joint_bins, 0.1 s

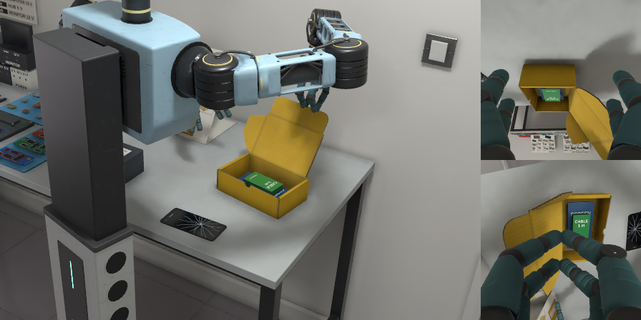R joints 96 36 -96 87 -80 92 47, 498 -157 273, -12 -1 -99, -99 -7 12, 0, tips 19 -6 131, 19 7 131, -19 5 131, -19 -8 131. L joints 43 61 -64 114 -95 59 46, 412 136 141, 4 -53 -85, 100 7 0, 109, tips 19 63 131, 19 -63 132, -19 -63 131, -19 63 132. Torso joints 792. Base. Camera -771 -1086 986, 64 59 -50, 70 -72 5

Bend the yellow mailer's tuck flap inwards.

124 110 128 98 127 128 116 0 128 128 128 128 128 128 128 128 128 128 128 128 133 111 127 106 127 131 122 200 128 127 128 128 128 128 128 128 128 128 128 128 128 128 128 128
